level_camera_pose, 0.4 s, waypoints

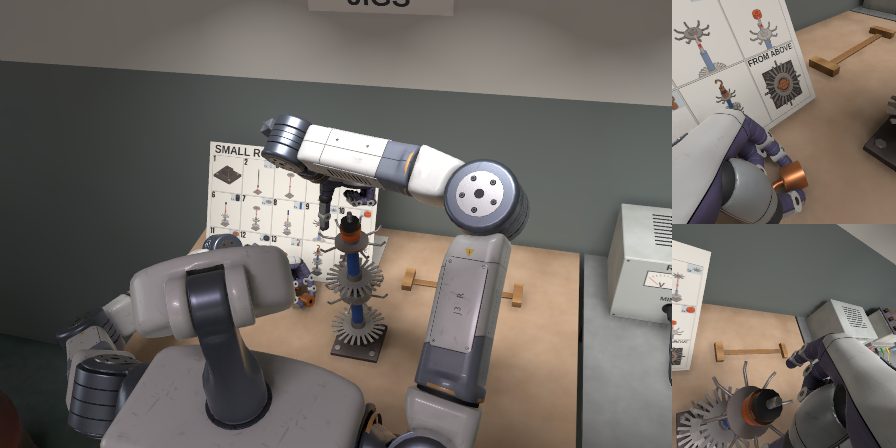R -32 722 929, 0 100 0, 82 0 57, 62, tips 15 -6 124, 15 100 125, 6 43 72, -10 40 62, -22 40 57. L -151 1056 1052, 42 82 -38, -68 1 -74, 12, tips 16 -28 124, 16 -64 126, 7 -45 63, -10 -43 56, -22 -42 51. Base. Camera 1075, -5 63 78, 100 8 0
R492681482500600500582500557062t500500500i500500500m500500500r500500500l500500500 L462764513542582462432501426012t500500500i500500500m500500500r500500500l500500500 B500500500

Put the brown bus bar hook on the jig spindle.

R501670478491599490545512588063t500499500m500500501r500500502l500500501 L462764513542582462432501426000t501483495i502517495
